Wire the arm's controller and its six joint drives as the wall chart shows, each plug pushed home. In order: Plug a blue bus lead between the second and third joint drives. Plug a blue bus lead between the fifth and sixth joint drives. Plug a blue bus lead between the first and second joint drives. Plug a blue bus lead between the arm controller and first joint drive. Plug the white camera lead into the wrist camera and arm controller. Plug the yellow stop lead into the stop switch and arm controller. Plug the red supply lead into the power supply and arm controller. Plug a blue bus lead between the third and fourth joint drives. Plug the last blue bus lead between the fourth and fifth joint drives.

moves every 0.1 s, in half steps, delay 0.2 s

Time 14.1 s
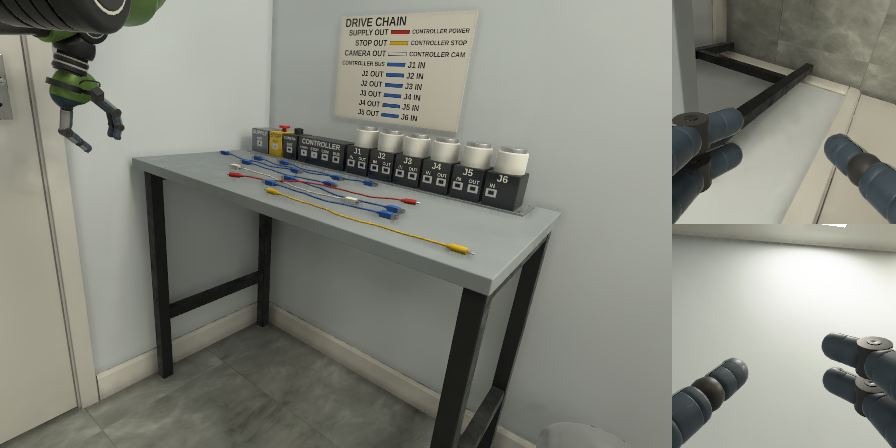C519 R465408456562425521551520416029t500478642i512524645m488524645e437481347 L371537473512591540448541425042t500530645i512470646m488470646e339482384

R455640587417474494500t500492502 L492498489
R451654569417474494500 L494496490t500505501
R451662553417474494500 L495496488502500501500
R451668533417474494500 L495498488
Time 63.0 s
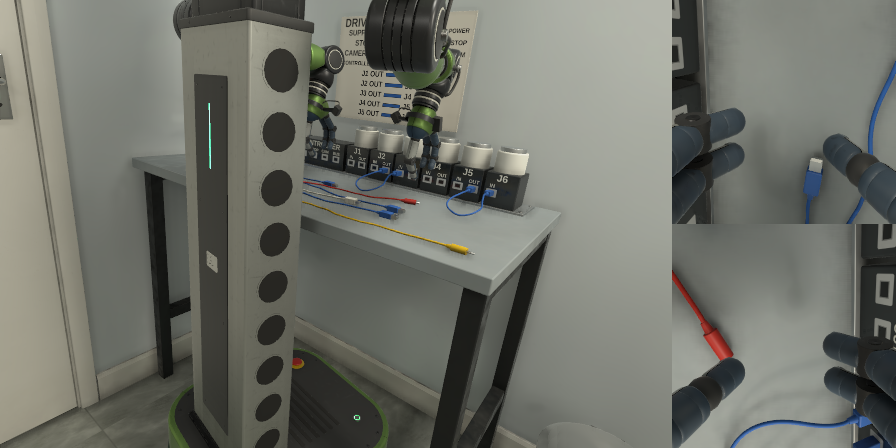C519 R555540489517594528559467574046t500468646i512531647m488531647e523479406 L491540538518596522441528424046t500532645i512469647m488469647e427473483

hold
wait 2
L501498498
R498490499e498490499 L501490498e499490502
R498474499e498472499 L500472500e499474502
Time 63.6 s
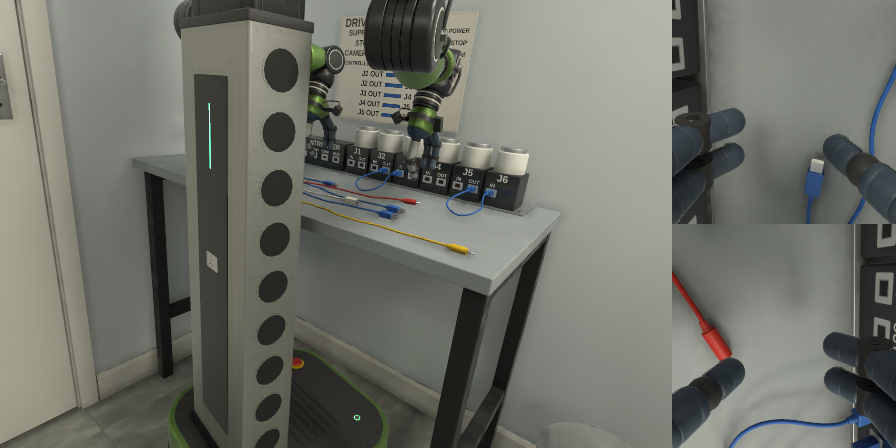C519 R555540489517594528559467574046t500468646i512531647m488531647e523479407 L491540538518596522441528424046t500532645i512469647m488469647e427473483

R498454499e498456499 L500454500e500456500
R500442500e498448499 L498442499e500448500
R500438500e498446499 L498440499e500446500
R500446500e500446500 L498446499e500446500
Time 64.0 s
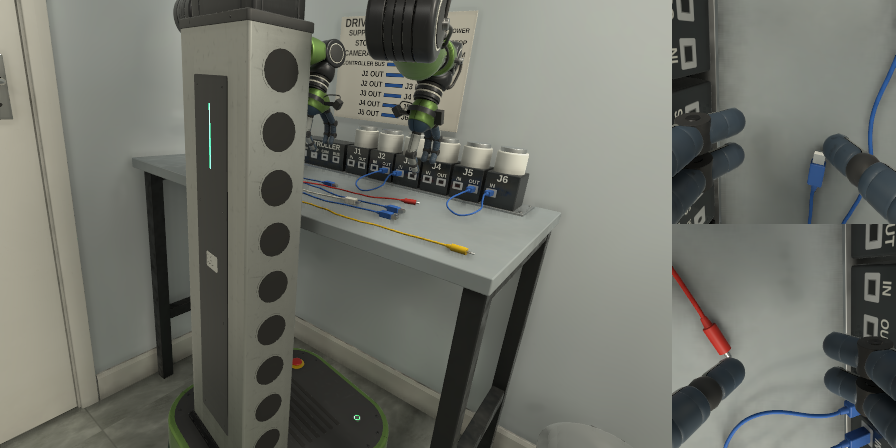C519 R555534489517594528559467574046t500468646i512531647m488531647e523473406 L491534538518596522441528424046t500532645i512469647m488469647e427467483

R500460500e500452500 L500460500e502452501
hold
hold
hold
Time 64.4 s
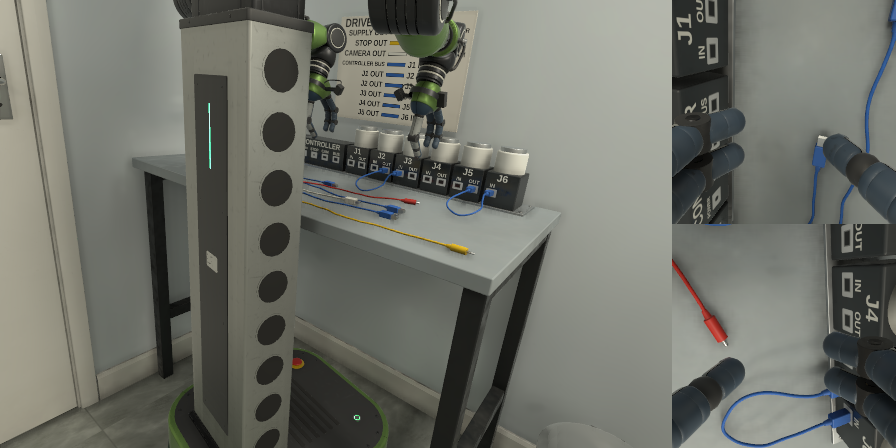C519 R555526489517594528559467574046t500468646i512531647m488531647e523465407 L491526538518596522441528424046t500532645i512469647m488469647e427459483

hold
B499502500
B496509500
B490520500
B485532500
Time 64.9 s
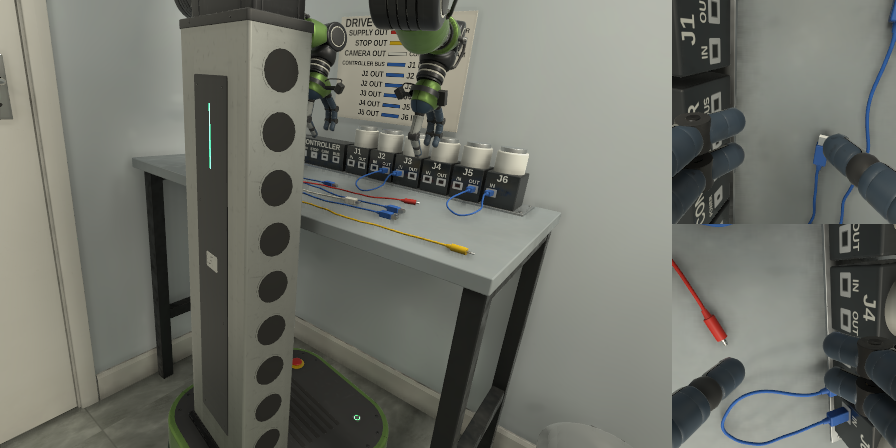C519 R555526489517594528559467573046t500468646i512531647m488531647e522465407 L491526538518596522441528424046t500532645i512469647m488469647e426459484

B480543500
B476551500
B473556500
B473558500
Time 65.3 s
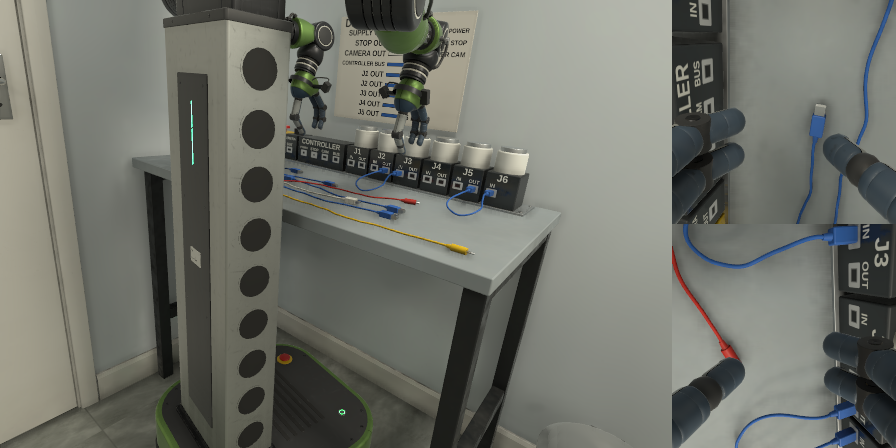C519 R540526495517594528559467573046t500468646i512531647m488531647e505465414 L476526544518596522441528424046t500532645i512469647m488469647e409459490

B473558500
B475554500
B478547500
B482538500
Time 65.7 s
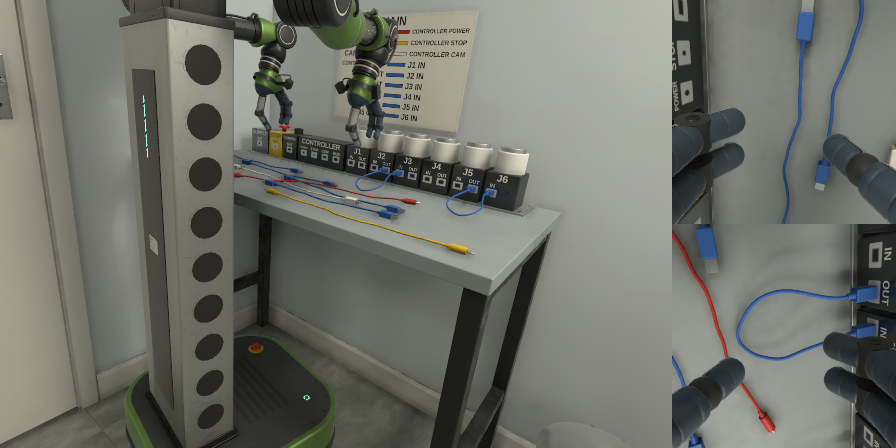C519 R514526506517594528559467574046t500468646i512531647m488531647e480465425 L450526555518596522441528424046t500532645i512469647m488469647e384459501

B487528500
B492516500
hold
hold
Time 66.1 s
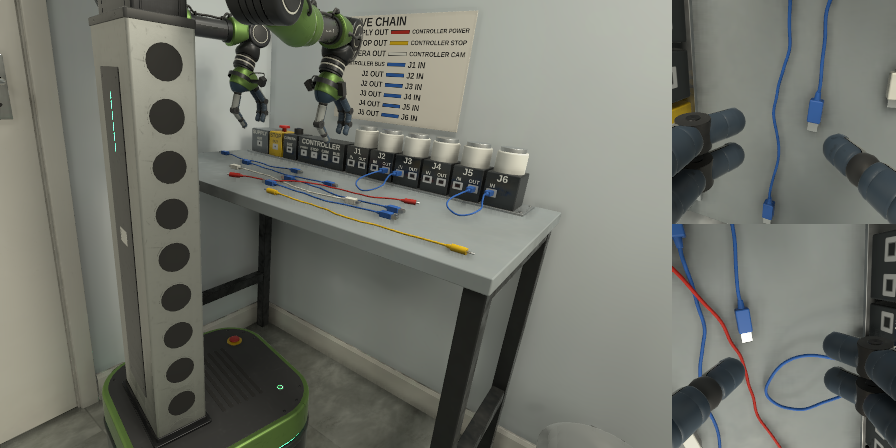C519 R499526513518594528559467574046t500468646i512531647m488531647e467465430 L435526562518596522441528424046t500532645i512469647m488469647e371459507

hold
hold
hold
hold
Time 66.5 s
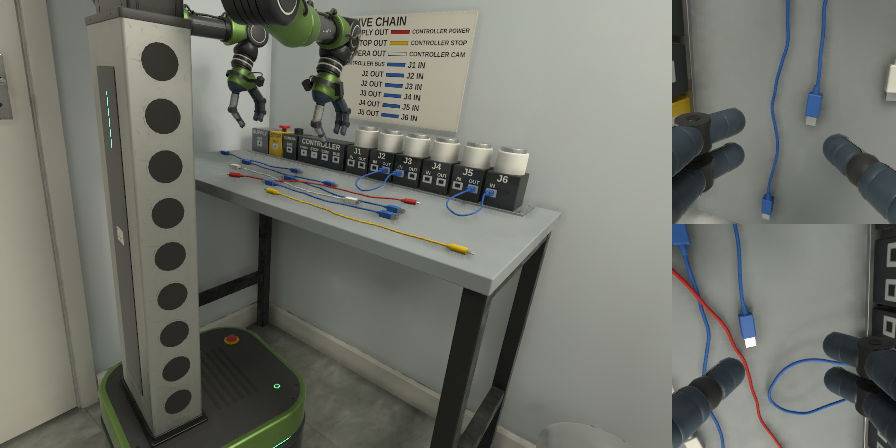C519 R500526512517594528559467573046t500468646i512531647m488531647e467465430 L436526561518596522441528424046t500532645i512469647m488469647e371459507

hold
hold
hold
hold
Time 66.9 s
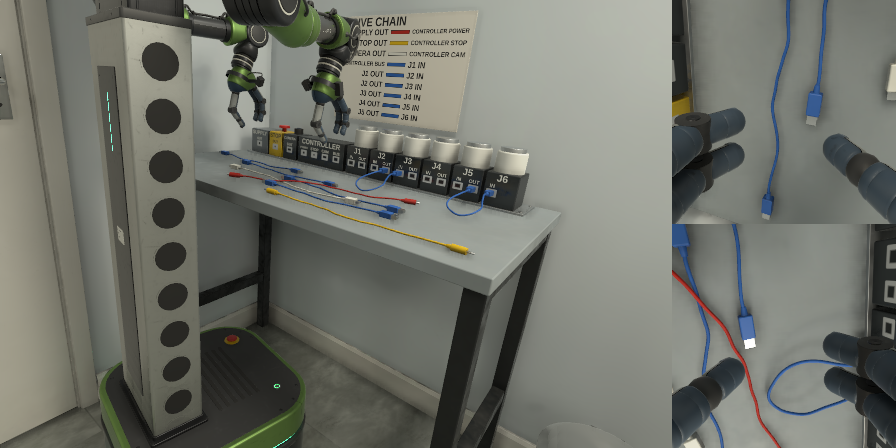C519 R499526513517594528559467574046t500468646i512531647m488531647e467465430 L435526562518596522441528424046t500532645i512469647m488469647e371459507

R500526500494500503500t500505500i500495500m500495500 L499524502494500506500t500495500i500505500m500505500
R497550501486500506500 L495550504489500512500
R498570504479500509500t500505500i500495500m500495500 L496572507487500516500i500505500m500505500
R500576504476500510500t500505500i500495500m500495500 L497576505486500517500t500495500i500505500m500505500
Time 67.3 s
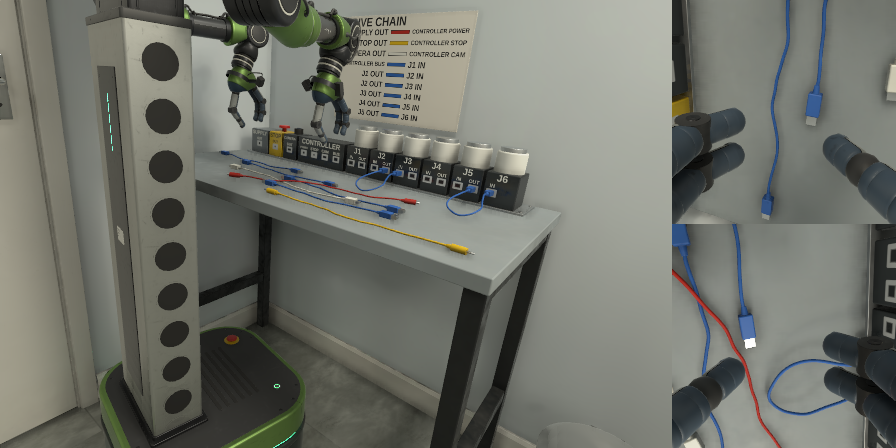C519 R499528512516595527560469574043t500470646i512529647m488530647e468466432 L435528562516597520441526424042t500530645i512471647m488471647e373460508

R501578503476500510500t500505500i500495500m500495500 L500578504486500517500t500496500i500505500m500505500
R499578502476500510500t500501500i500499500m500499500 L498576504486500517500t500498500i500501500m500501500
R500576500475500512500t500505498i500496499m500496499 L498576504486500517500t500496499i500503499m500504499
R500574500474500511500t500501500i500498500m500498500 L496574503486500517500t500498500i500502500m500502500
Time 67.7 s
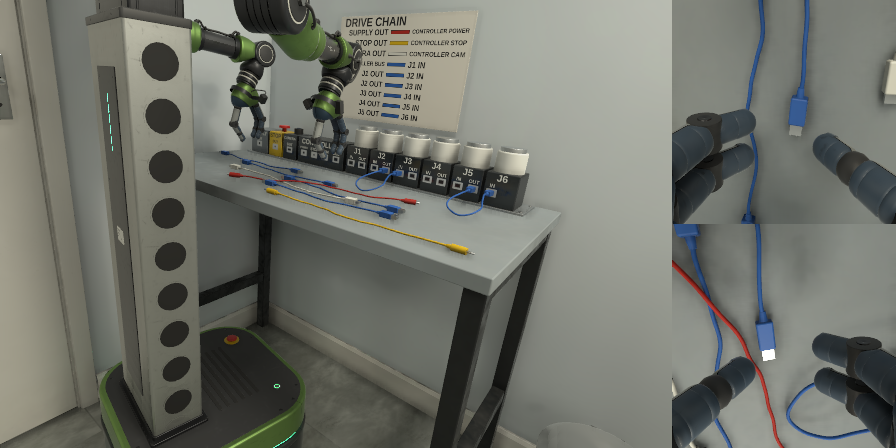C519 R499542513511598513561483577031t500476646i512524647m488524646e472468442 L435541563506599512439514422031t500525645i512477646m488477647e380464514

R500564500477500508500t500506498i500496499m500496499 L499564502488500514500t500495499i500504499m500505499
R500550500483500507500t500510497i500493498m500493498 L499552502491500509500t500490497i500508498m500509498
R500534500t500499500i500501500m500501500 L500536500495500504500t500498500i500501500m500502500
R498522499t500496502i500502501m500502501 L498522499t500503501i500498501m500497501
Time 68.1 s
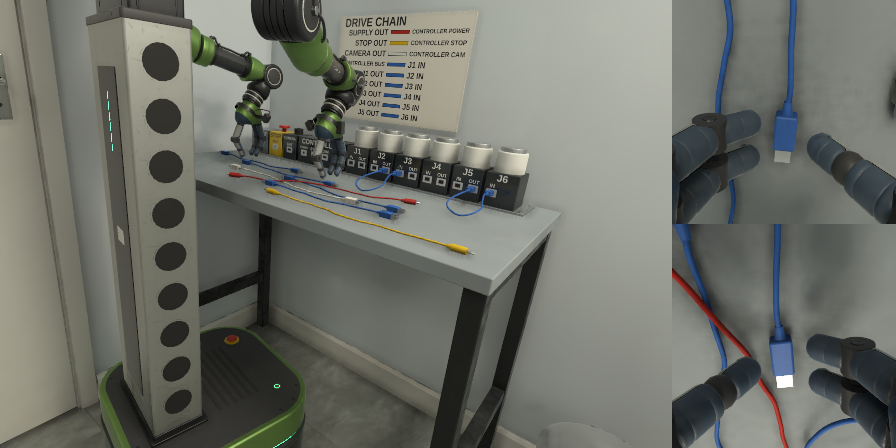C519 R499554513505600499562497579024t500479644i512521646m488521646e477468453 L434554563497600505438502421024t500521645i512479646m488480646e388466521

L499510497
hold
hold
Li500498501
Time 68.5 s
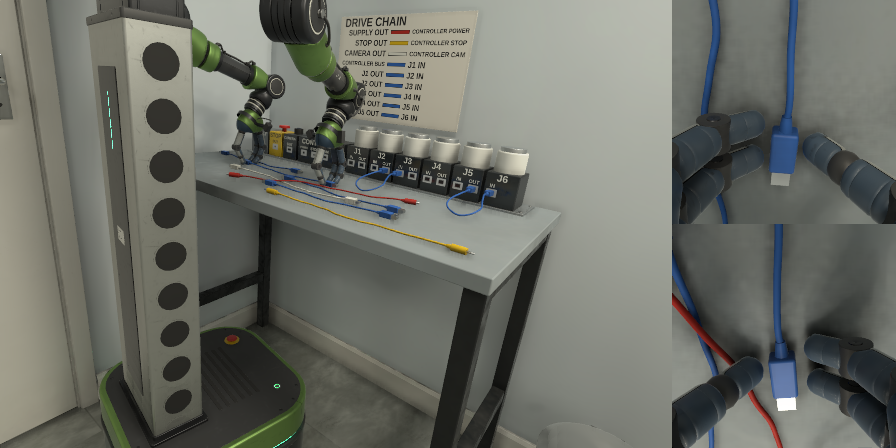C519 R499557513504600497562500579025t500478645i512520646m488521646e477468455 L434557563496600503438500421025t500521645i512480646m488479647e389466522

hold
Ri500502501 Lt500501501
Rt500498500 Li500497501
R499504497t500504500i500497501m500495500 Lt500496501i500503501m500505500
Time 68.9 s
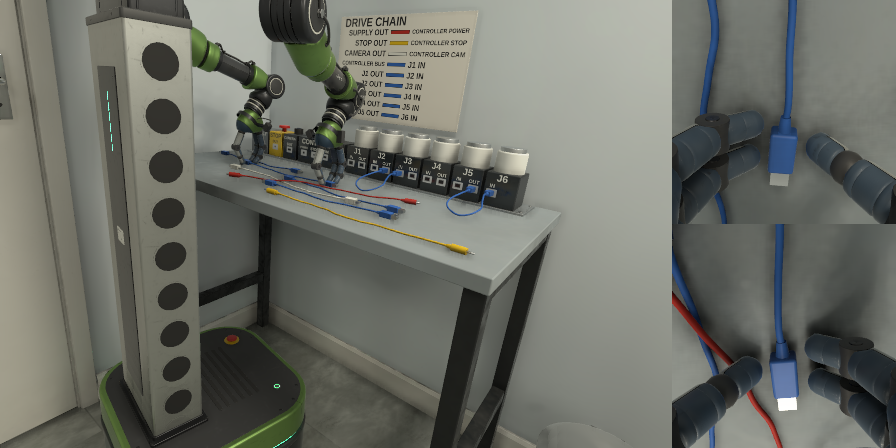C519 R499557513504600497562500579026t500478645i512521646m488522646e477468455 L434557563496600503438500421026t500522645i512480646m488479647e389466522

L499502497
Ri500496500 L499504497t500495500i500504500m500505500
R498504495t500505500i500495500m500495500 Lt500494500i500505500m500505500
Rt500505500m500495500 Lt500494500i500505500m500505500
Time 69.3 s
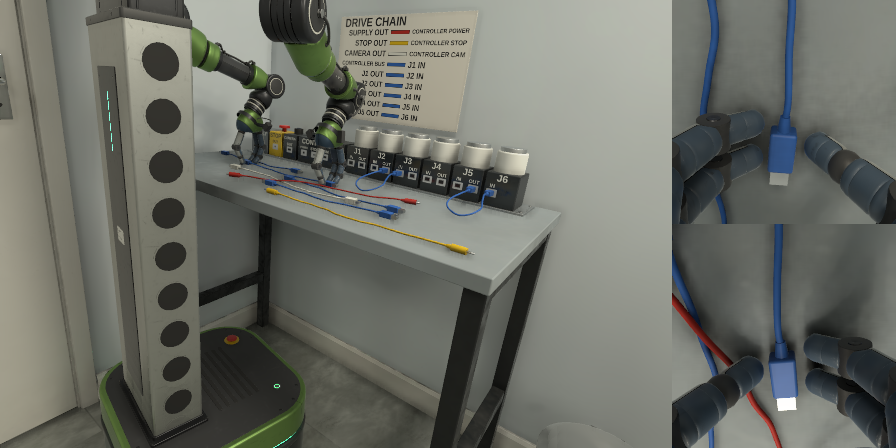C519 R499557513504600497562500579021t500481645i512519646m488518646e477468455 L434557563496600503438500421021t500520646i512481647m488482647e389466522

Ri500496500 L498504499t500494500i500505500m500505500
Rt500502500i500496500m500498500 Lt500494500i500505500m500506500
Rt500499500i500496501m500500499 Lt500499499i500505500m500501499
Ri500496500 Lt500497499i500501500m500503499
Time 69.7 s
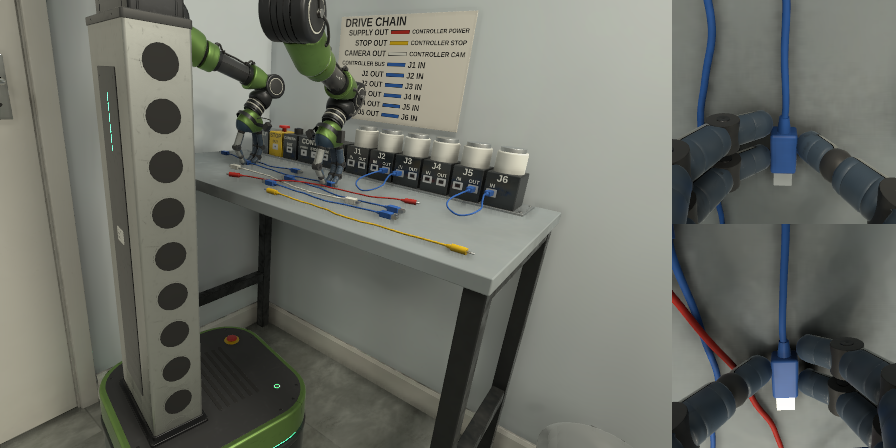C519 R499557512504600497562500579013t500485645i512515646m488515647e477468455 L434557563496600503438500421012t500515646i512486647m488486647e389466522

Rt500502499i500499500m500498499 Lt500491496i500505498m500507497
Rt500509496i500497498m500493498 Lt500484493i500508496m500512495
Rt500516494i500493497m500489497 Lt500482492i500510496m500514495
Rt500516493i500490496m500487496 Li500511496
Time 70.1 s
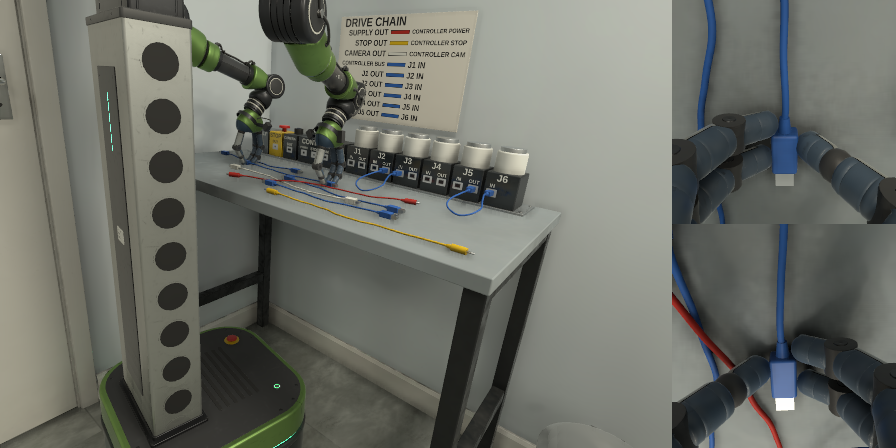C519 R499557513504600497562500579013t500484645i512513646m488514646e477468455 L434557563496600503438500421010t500515645i512488646m488487647e389467522

Rt500514494m500487495
R497502496500500500500 L498500499
R496478498508500498500 L502476496505500496500
R497446496517498493500 L506446492509502491500
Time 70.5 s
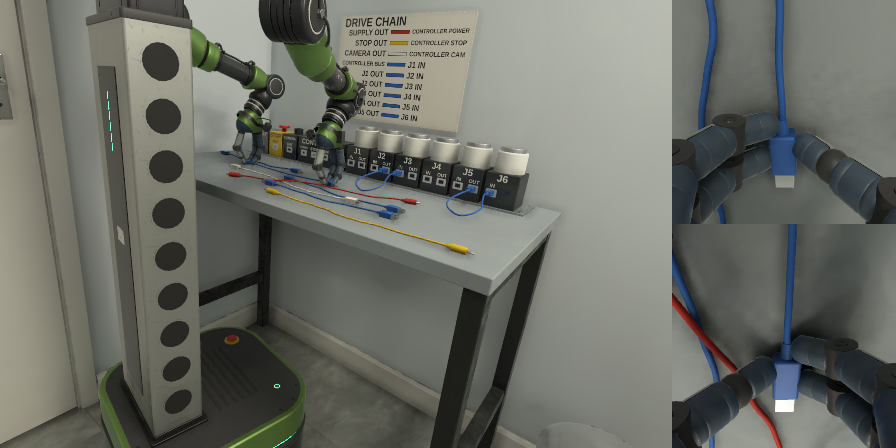C519 R499558513504600497562500579009t500487644i512513645m488514646e477468455 L434557563496600503438500421008t500513645i512489646m488487647e389466522

R512422491525490488500 L529424484513516484500
R529420479526478485500 L555422473515536481500
R548430474522468485500 L579432467515552481500
R561442471516462483500 L593442466514560483500
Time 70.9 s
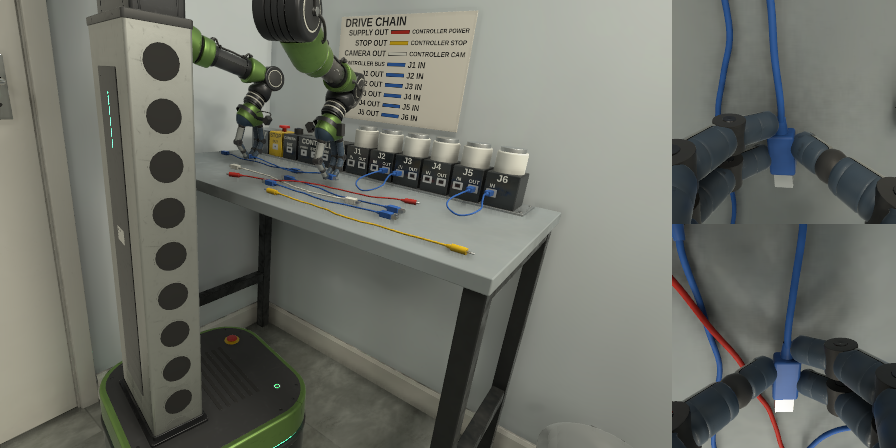C519 R500549512508599507559490580008t500487644i512512645m488514646e473468444 L437549562502600508435508425008t500513644i512488646m488486647e382465519

R567454472508460486500 L599454464511562483500
R570464472500460487500 L600464465510564485500
R570478472491460491500 L603478465508564489500
R571490470485460494500 L603490465507566495500
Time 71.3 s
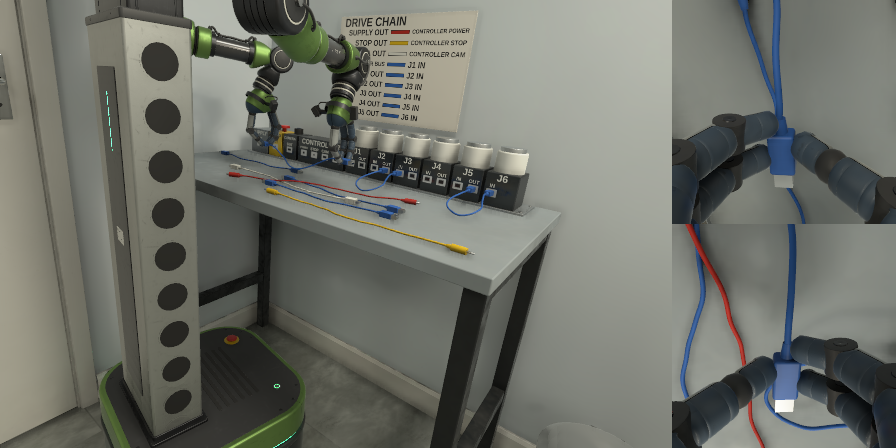C519 R510539508513597518539478589008t500487644i512512645m488514646e469467439 L453539556516598514415520452008t500512644i512488646m488486647e381465526

R571498470480458499500 L606500464505566498500
R571504470478458504500 L606506464505566503500
R572508471475458509500 L605508466505564507500
R572510473472458514500 L605508466506564510500
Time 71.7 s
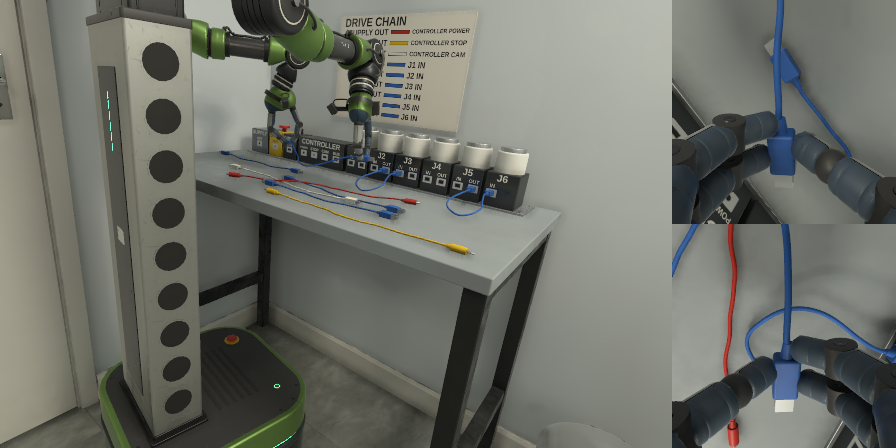C519 R522537503512598514516485597008t500487644i512512645m488514646e470468443 L471538550523597510404525489008t500512644i512488646m488486647e393468532

R572508473477460513500 L602508466504564514500
R569508473486460509500 L600508465504564518500
R565508472494462503500 L598508466502562522500
R564508471497460501500 L598510466500560521500
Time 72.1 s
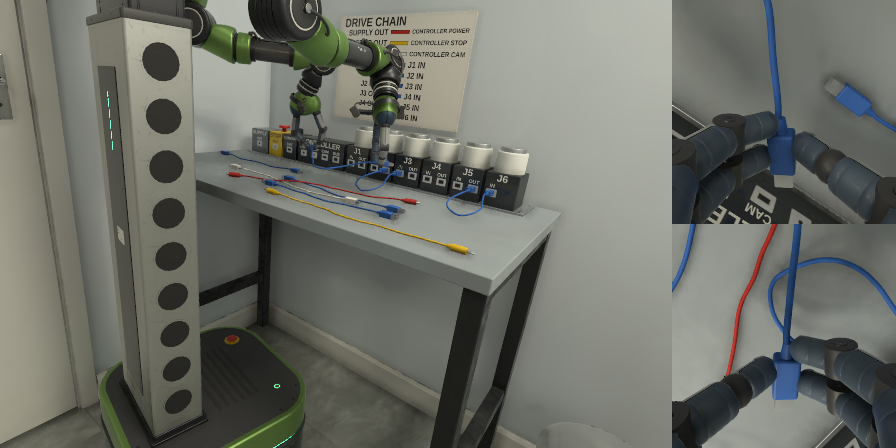C519 R534539498502600502492498600008t500487644i512512645m488514646e476468451 L489540545520598505405518526008t500512644i512488646m488486647e412468534

R564508469497460501500 L599518467500562513500
R564508471498460499500 L600526470500562504500
R548506478500470500500 L581538485500548500500
R527502487 L555548500499528497500
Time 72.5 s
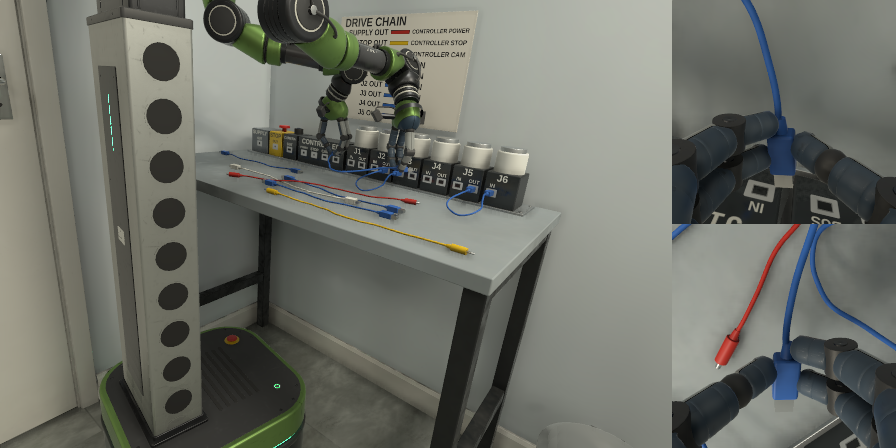C519 R546541493500600500469500595008t500487644i512512645m488514646e478468453 L506542539510600500419508559008t500512644i512488646m488486647e433463532

R510500494 L525540509
R501498498499498497500
L500506504
L497500501500500500500
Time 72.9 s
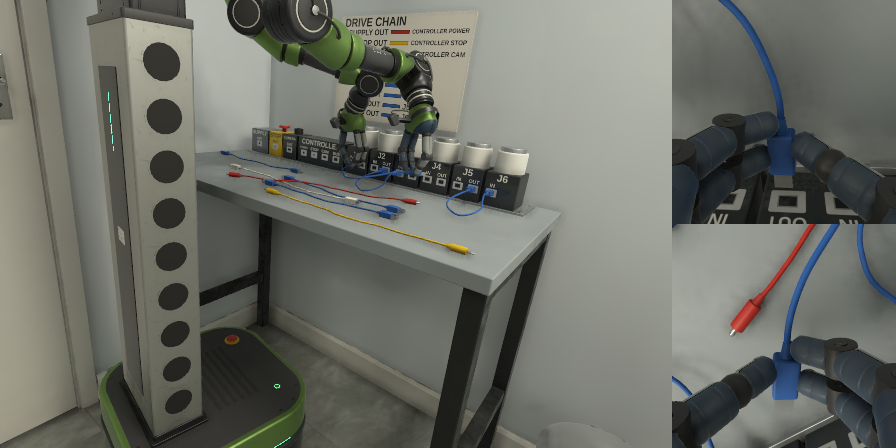C519 R551542491499600500460500592008t500487644i512512645m488514646e478468454 L515550538510600497431508572008t500512644i512488646m488486647e442459532

R497498501
hold
hold
hold
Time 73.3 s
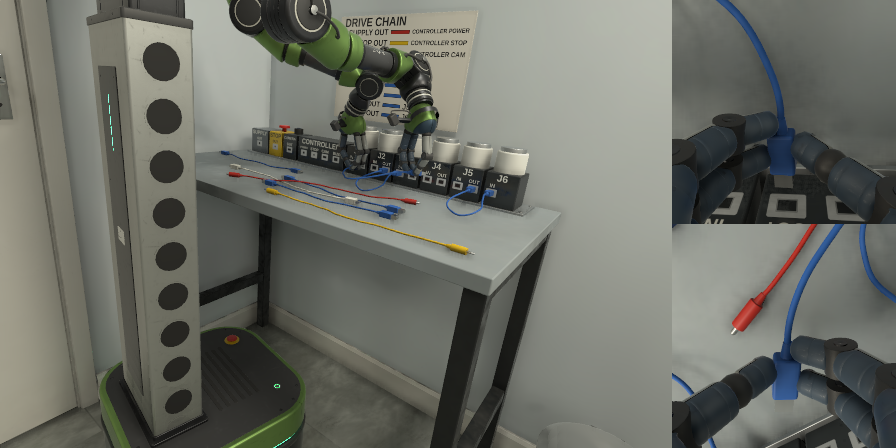C519 R551541491500600500459500591008t500487644i512512645m488514646e478468453 L515550539510599497431509572008t500512644i512488646m488486647e443459532

L497498501
R496496500 L495498502
hold
R496498500
hold
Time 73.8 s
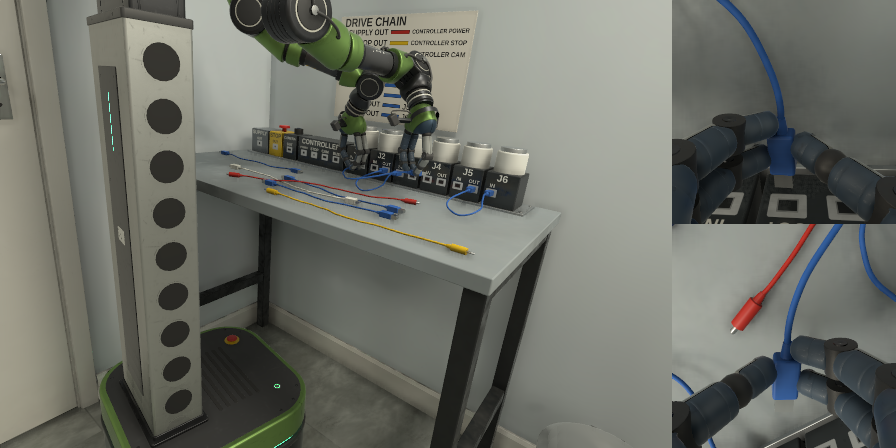C519 R551541491500600500460500591008t500487644i512512645m488514646e478468453 L515550539510600497431509572008t500512644i512488646m488486647e442459532

hold
R497498501 L503494506499498497500
L507492513499496497500
L509492516
L510496515
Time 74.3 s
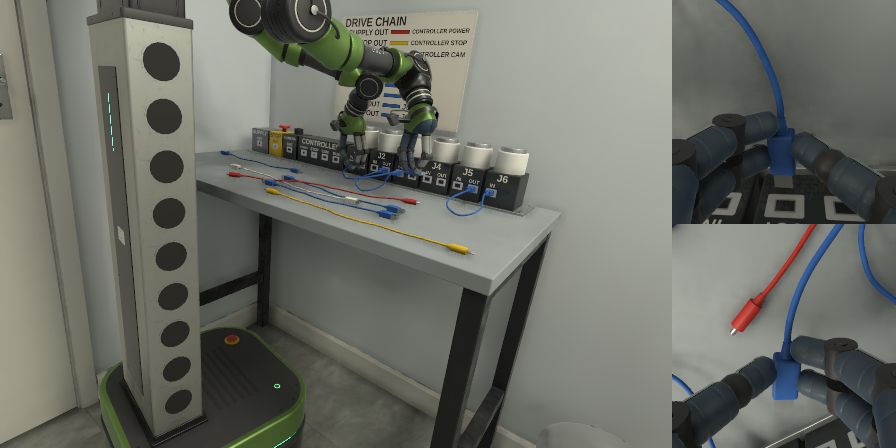C519 R551541491500600500460500591008t500487644i512512645m488514646e478468453 L515550539510599497430509571008t500512644i512488646m488486647e442459532

L509498514
L507498513
L506498510
L506498510
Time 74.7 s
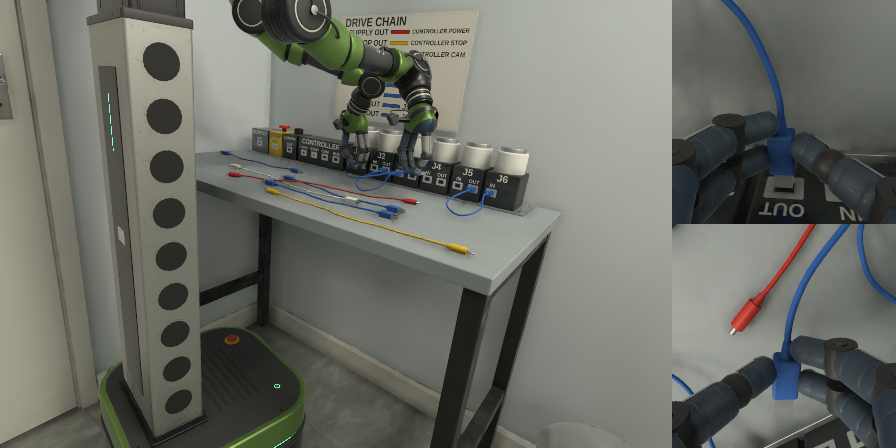C519 R551541491500600500460500591008t500487644i512512645m488514646e478468453 L517549542511599497429509570008t500512644i512488646m488486647e444458533

hold
hold
hold
hold
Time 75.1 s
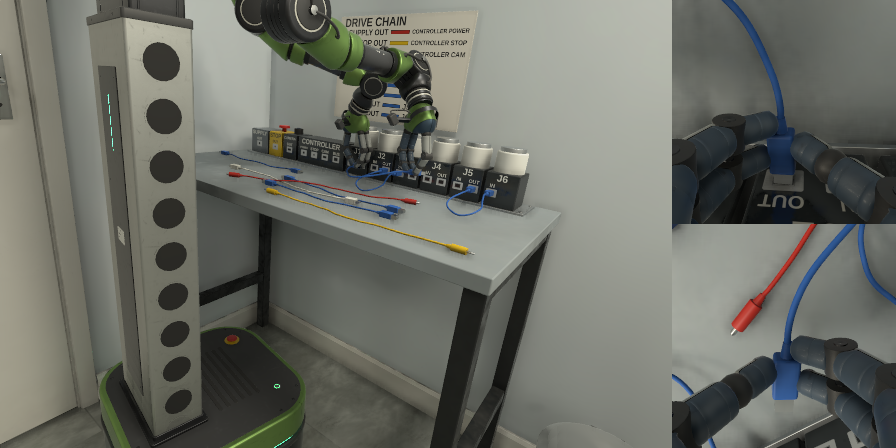C519 R551541491500600500460500591008t500487644i512512645m488514646e478468453 L518549543510599497430509570008t500512644i512488646m488486648e445458533

L503498506
L504498509
L507496513
L509496514
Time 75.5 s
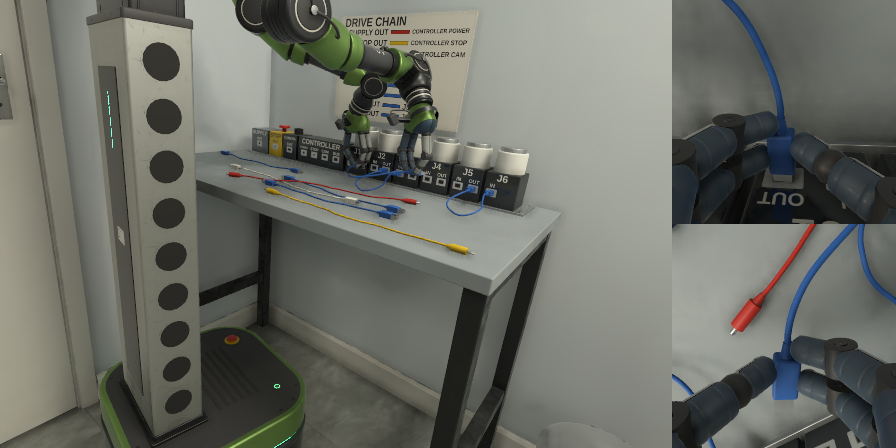C519 R551541491500600500460500591008t500487644i512512645m488514646e478468453 L518549543510599497430510570008t500512644i512488646m488486648e446457533

L511496517
L513496518
L515496522
L515496519
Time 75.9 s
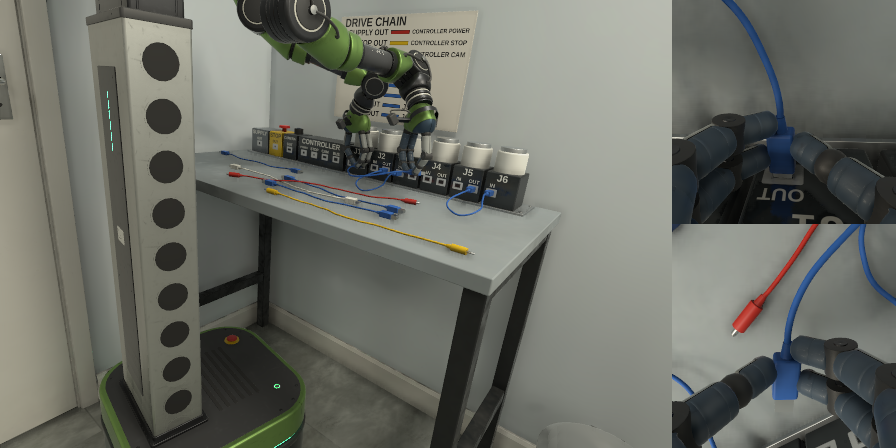C519 R551541491500600500460500591008t500487644i512512645m488514646e478468453 L519549544510599497430509571008t500512644i512488646m488486648e447457534

L513496518
L512496516
L508496511
L505498507
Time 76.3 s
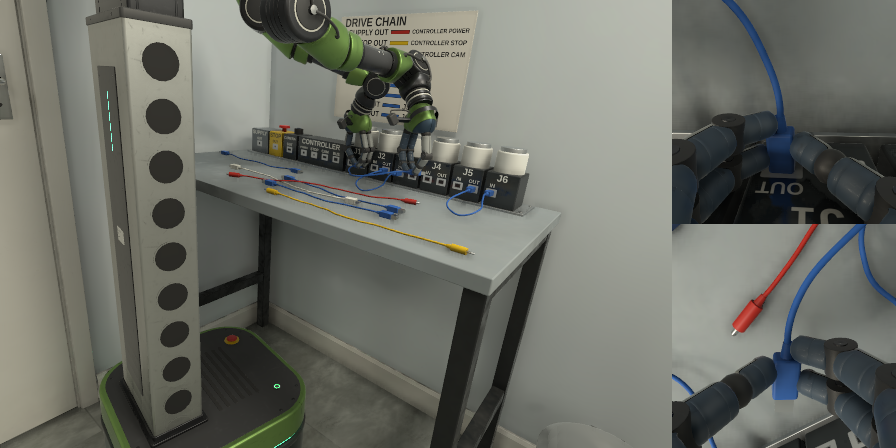C519 R550541490500600500460500591008t500487644i512512645m488514646e478468453 L519549545509599496430509571008t500512644i512488646m488486648e448456534

L502498501
L496498498
L496498498
hold
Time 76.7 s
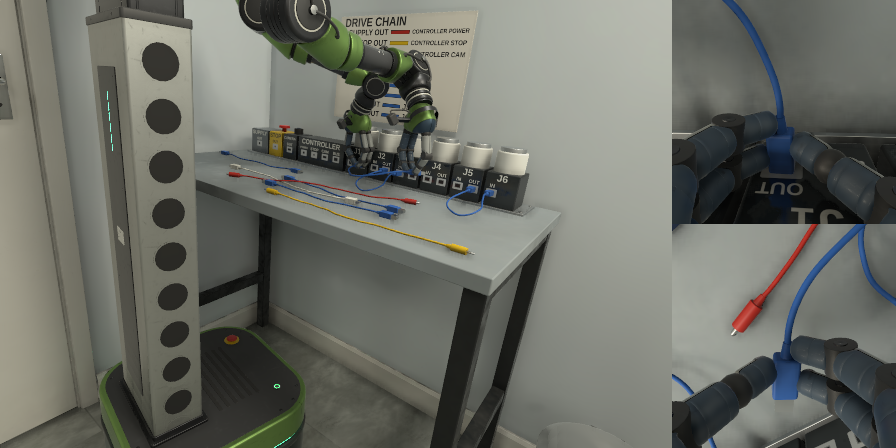C519 R551541491500600500459500591008t500487644i512512645m488514646e478468454 L519549545510599497430509571008t500512644i512488646m488486648e447457534

L498498499
hold
hold
Lt500490496i500507497m500511495
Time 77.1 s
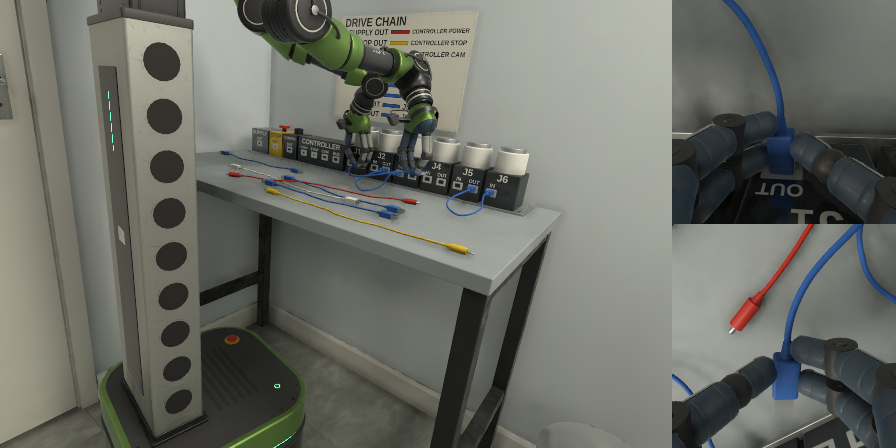C519 R551541491500600500459500591008t500487644i512512645m488514646e478468453 L519549545511599497430510570008t500512644i512488646m488486648e446457534

R497498501 L498496499t500493497i500505497m500509496
R496498503500498500500 L499492497t500503500i500495499m500499498
R494498503 L500484496t500515501i500485500m500487499
R493498505500496500500 L500472496t500519501i500482501m500484499
R488500509502494501500 L485462490500498500500t500517500i500484501m500484500
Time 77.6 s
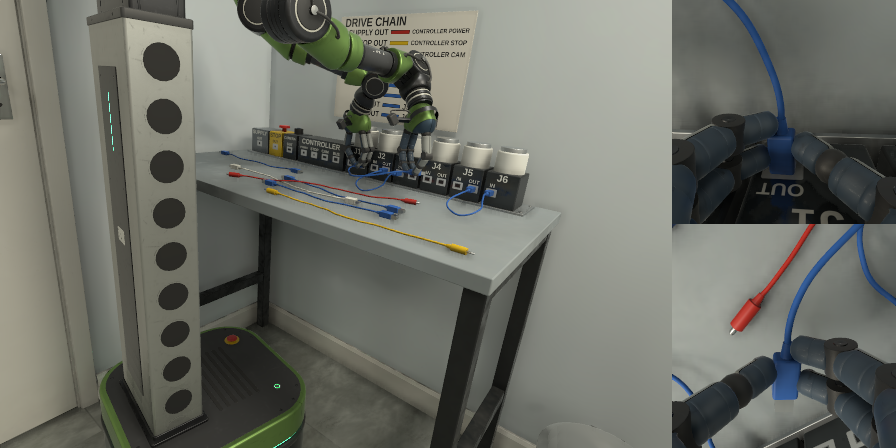C519 R551541491500600500459500591008t500487644i512512645m488514646e478468453 L519549544511599497430509570012t500515645i512487645m488485647e446457534

R483500518503490499500 L460456485500492500500t500509500m500491500
R470500538504482500500 L426460490499480502500t500503500i500496500
R451500562507470499500 L391474509500464504500i500499500m500499500
R435500583509458500500 L364490529499450502500
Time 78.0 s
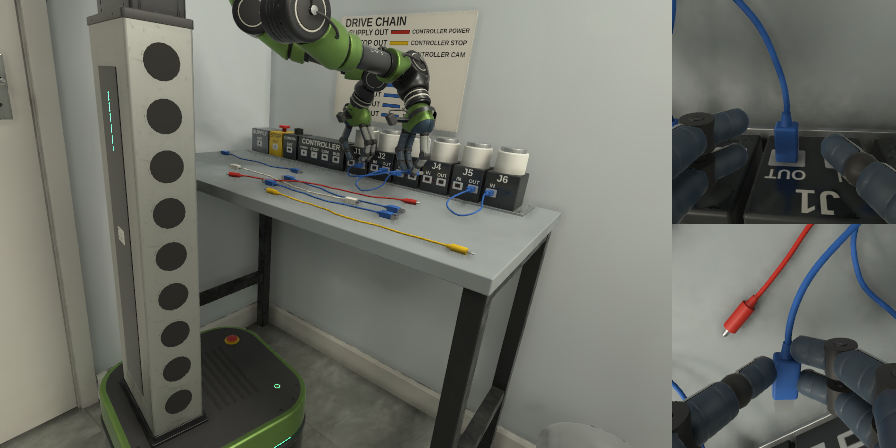C519 R549542493500600501455499590008t500487644i512512645m488514646e477468453 L516542543511599498428509569046t500532645i512469647m488469647e438461533

R426502594510452503500 L350500542498442495500
R424502600510450503500 L347502545499438490500
R424502600510450503500 L347502545498438487500
R425504601512450504500 L349502544497438489500
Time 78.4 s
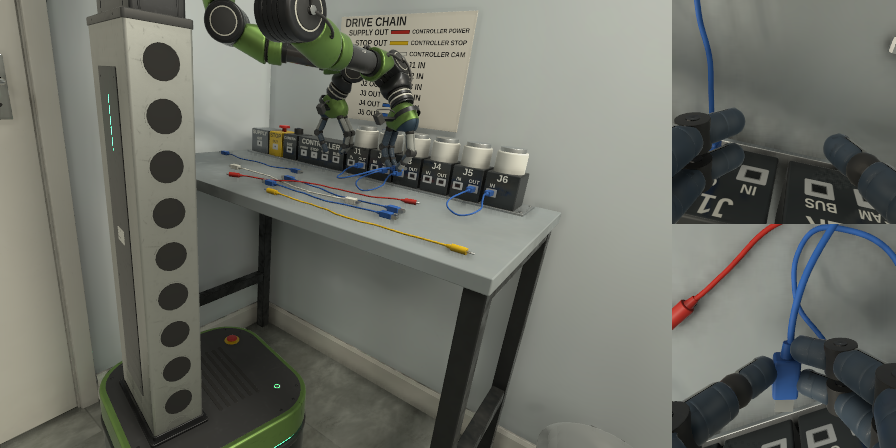C519 R539542507499600505436496576008t500487644i512512645m488514646e476468451 L495540547512599500412511546046t500533646i512469647m488469647e415467535

R429510598511450506500 L349502544498438492500
R447522585509460505500 L368502538497446496500
R473538563505474503500 L402500527498460499500
R494540537504488502500 L442500514497476501500
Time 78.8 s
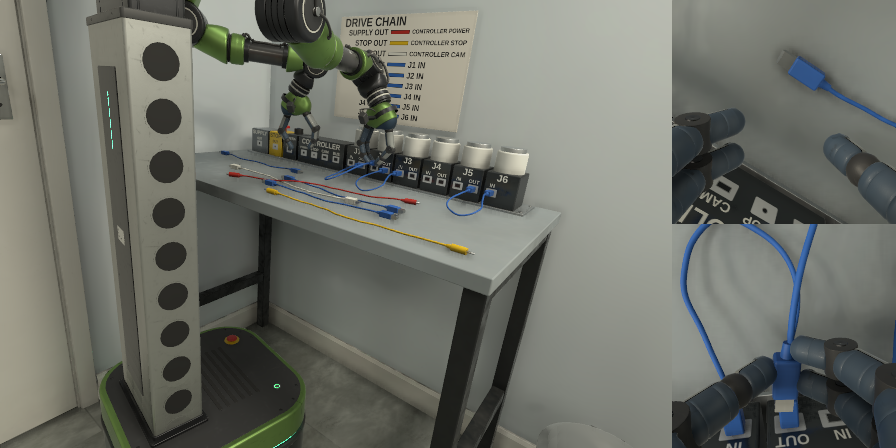C519 R526543524495599509416491554008t500487644i512512645m488514646e477468454 L469541555518598504402517511046t500533646i512469647m488469647e392468531

R502528517 L474500506
hold
R501502498
hold
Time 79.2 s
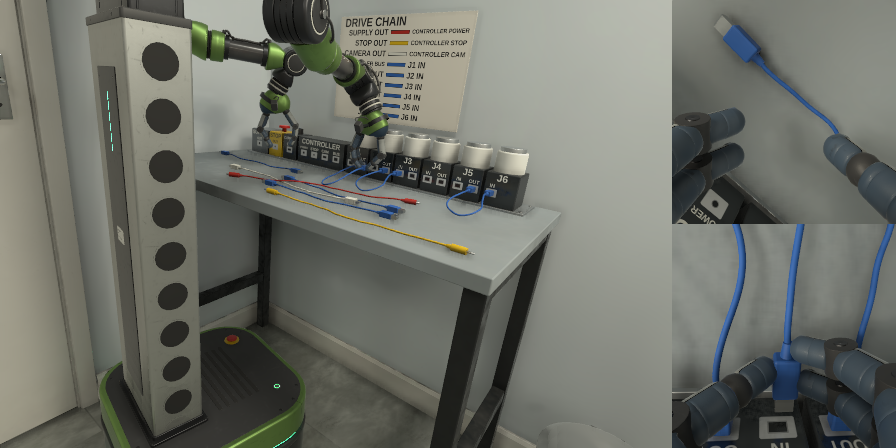C519 R525549531493599510412489547008t500487644i512512645m488514646e479468458 L459541558517598505402517497046t500533646i512469647m488469647e387467529

hold
hold
hold
R501500498
